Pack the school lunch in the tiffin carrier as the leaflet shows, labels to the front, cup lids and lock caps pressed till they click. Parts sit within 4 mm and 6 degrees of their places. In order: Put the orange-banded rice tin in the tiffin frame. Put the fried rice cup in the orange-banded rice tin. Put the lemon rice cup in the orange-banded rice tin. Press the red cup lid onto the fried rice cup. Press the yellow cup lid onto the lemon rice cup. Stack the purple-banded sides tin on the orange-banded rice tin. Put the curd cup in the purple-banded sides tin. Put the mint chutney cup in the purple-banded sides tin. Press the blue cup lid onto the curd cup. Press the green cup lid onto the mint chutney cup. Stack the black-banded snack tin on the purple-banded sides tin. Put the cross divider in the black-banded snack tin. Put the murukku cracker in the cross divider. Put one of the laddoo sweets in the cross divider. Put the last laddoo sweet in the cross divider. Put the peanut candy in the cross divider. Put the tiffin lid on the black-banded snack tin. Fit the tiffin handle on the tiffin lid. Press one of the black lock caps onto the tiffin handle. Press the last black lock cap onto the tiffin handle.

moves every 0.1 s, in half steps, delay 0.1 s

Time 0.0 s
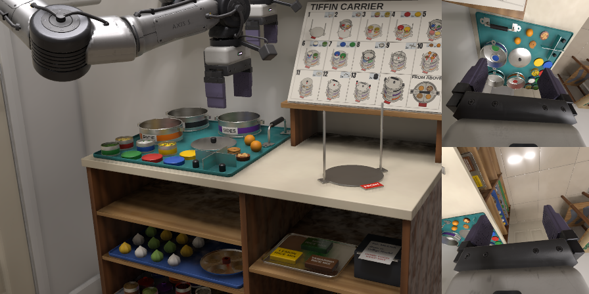C518 R502572546500600500449500414094e432533505 L527562676500600500449500414094e466530729

hold
L506498483e516482501
L512496458e544456500
L519494437e564444492
L520494427e568464474
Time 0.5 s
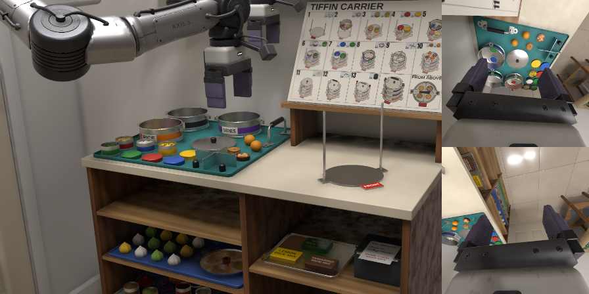C518 R501572546500600500449500414094e432533505 L529562668500600500448500414094e474523728

L502498501
hold
hold
hold
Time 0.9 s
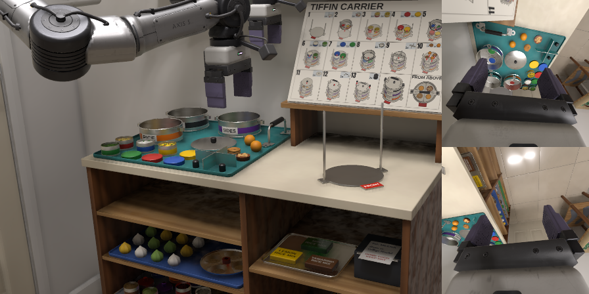C518 R502572546500600500449500414094e432533505 L529561668500600500449500414094e474524728

hold
hold
R500506500e500508500 L500508500e499506502
R500520500e500520500 L499520502e499518502
R500536500e500534500 L499534502e499534502
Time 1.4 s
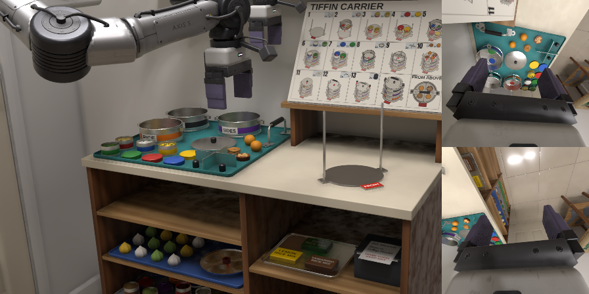C518 R502574546500600500449500414094e432535505 L529564668500600500449500414094e474525728

R500548500e499544502 L500546500e498544499
R500552500e499546502 L501552498e498546499
R500546500e499544502 L500548500e498542499
R500540500e500540500 L500540500e500540500
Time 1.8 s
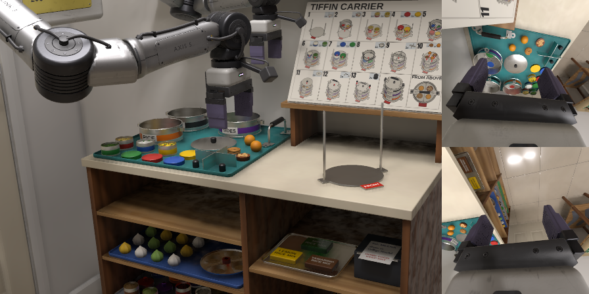C518 R502586546500600500449500414094e431545505 L529576668500600500449500414094e473535728

R500536500e501538498 L500536500e500538500
R500538500e501540498 L500538500e500540500
R500538500e500540500 L500538500e500540500
R500532500e501536498 L500532500e502536501
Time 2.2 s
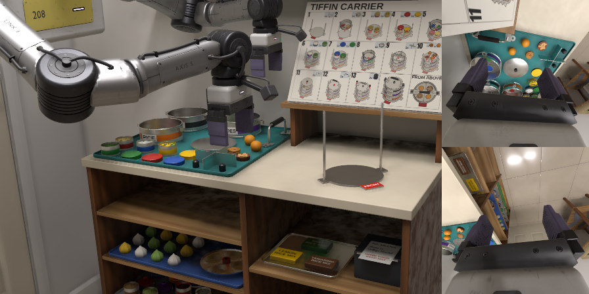C518 R502593546500600500449500414094e431554505 L529583668500600500449500414094e473544728

R500518500e503524499 L501518498e502524501
hold
hold
hold
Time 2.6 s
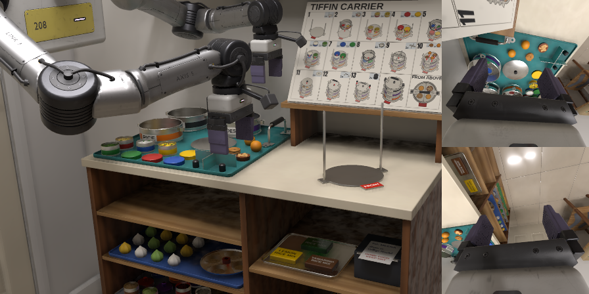C518 R502595546500600500449500414094e432556505 L529585668500600500449500414094e474547728

R500502500 L499502502
hold
L506498483
L513496456
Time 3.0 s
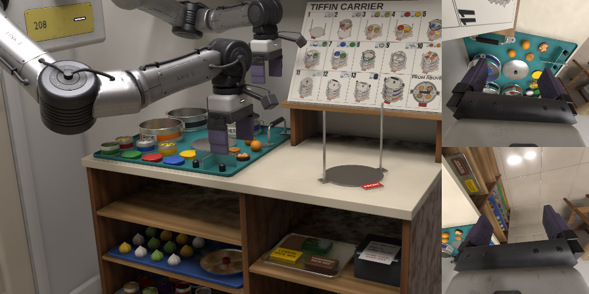C518 R502595547500600500449500414094e432556505 L530585666500600500449500414094e475547727

L520494429e551516456
L524494411e560520440
L526494403e566516429
L527492400e567504427
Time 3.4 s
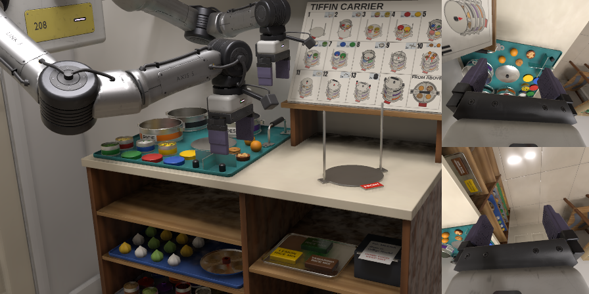C518 R502595546500600500449500414094e432557505 L534584649500600500449500414094e488551714

L529490400e563500424
L529490402e558500420
L527492400e553500417
L527494400e550496413
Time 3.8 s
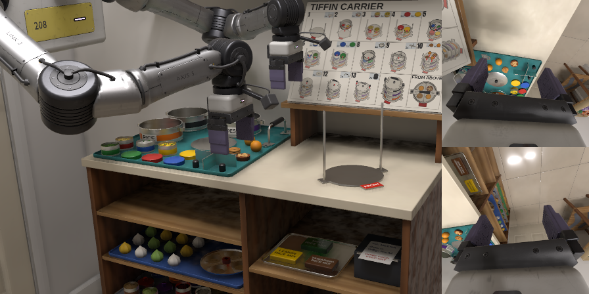C518 R502595546500600500449500414094e432557505 L541582624500600500449500414094e501551696

L526492403e542498413
L525492407e537492415
L522494423e530486430
L517496442e520490448
